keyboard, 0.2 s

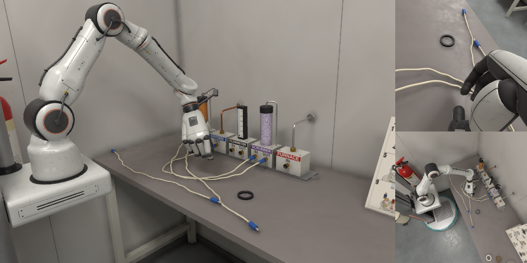R 33 470 1231, 31 93 21, -4 24 -97, 13, tips 24 42 154, 25 91 156, 8 62 105, -14 57 94, -30 55 85. Base. Camera 549, -2 29 96, 100 5 0

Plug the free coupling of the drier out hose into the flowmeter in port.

> d10 s45 k2 e7
